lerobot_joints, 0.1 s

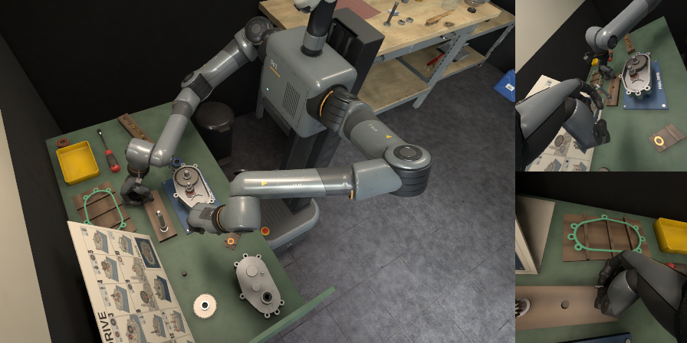R joints 53 17 -49 70 39 -81 85, 656 6 834, -25 37 -89, 81 -43 -41, 0, tips 17 36 107, 25 56 108, 6 44 70, -13 40 62. L joints 111 95 -114 116 126 -41 -32, 540 265 1014, 0 0 -100, -56 83 0, 9, tips 17 -28 107, 26 -64 109, 6 -44 75, -13 -41 66. Torso joints 641. Base. Camera 678 600 1807, -37 -44 -82, -85 52 10
{"right_j1.pos": 53.1, "right_j2.pos": 16.5, "right_j3.pos": -49.1, "right_j4.pos": 69.6, "right_j5.pos": 39.0, "right_j6.pos": -81.2, "right_j7.pos": 84.8, "right_grip.pos": 0, "right_thumb_x.pos": 17.0, "right_thumb_y.pos": 36.3, "right_thumb_z.pos": 107.2, "right_index_x.pos": 24.7, "right_index_y.pos": 55.7, "right_index_z.pos": 108.2, "right_middle_x.pos": 5.6, "right_middle_y.pos": 44.2, "right_middle_z.pos": 69.5, "right_ring_x.pos": -13.2, "right_ring_y.pos": 40.3, "right_ring_z.pos": 61.8, "left_j1.pos": 110.5, "left_j2.pos": 94.7, "left_j3.pos": -114.1, "left_j4.pos": 115.6, "left_j5.pos": 126.0, "left_j6.pos": -40.9, "left_j7.pos": -32.1, "left_grip.pos": 9, "left_thumb_x.pos": 17.4, "left_thumb_y.pos": -28.3, "left_thumb_z.pos": 107.2, "left_index_x.pos": 25.5, "left_index_y.pos": -64.2, "left_index_z.pos": 108.9, "left_middle_x.pos": 5.6, "left_middle_y.pos": -43.7, "left_middle_z.pos": 74.5, "left_ring_x.pos": -13.1, "left_ring_y.pos": -40.6, "left_ring_z.pos": 66.3, "t1.pos": 641.1, "forward.pos": 0.0, "left.pos": 0.0, "turn_left.pos": 0.0}

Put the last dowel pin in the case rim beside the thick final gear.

{"right_j1.pos": 53.6, "right_j2.pos": 16.9, "right_j3.pos": -48.5, "right_j4.pos": 70.6, "right_j5.pos": 39.3, "right_j6.pos": -82.5, "right_j7.pos": 84.9, "right_grip.pos": 0, "right_thumb_x.pos": 17.3, "right_thumb_y.pos": 38.2, "right_thumb_z.pos": 106.4, "right_index_x.pos": 24.8, "right_index_y.pos": 53.6, "right_index_z.pos": 107.7, "right_middle_x.pos": 5.6, "right_middle_y.pos": 44.2, "right_middle_z.pos": 68.2, "right_ring_x.pos": -13.2, "right_ring_y.pos": 40.2, "right_ring_z.pos": 61.5, "left_j1.pos": 110.5, "left_j2.pos": 94.7, "left_j3.pos": -114.1, "left_j4.pos": 115.6, "left_j5.pos": 126.0, "left_j6.pos": -40.9, "left_j7.pos": -32.1, "left_grip.pos": 9, "left_thumb_x.pos": 17.4, "left_thumb_y.pos": -28.1, "left_thumb_z.pos": 107.2, "left_index_x.pos": 25.4, "left_index_y.pos": -64.3, "left_index_z.pos": 108.8, "left_middle_x.pos": 5.6, "left_middle_y.pos": -43.8, "left_middle_z.pos": 73.8, "left_ring_x.pos": -13.2, "left_ring_y.pos": -40.7, "left_ring_z.pos": 65.9, "t1.pos": 641.2, "forward.pos": -0.1, "left.pos": 0.0, "turn_left.pos": 0.0}
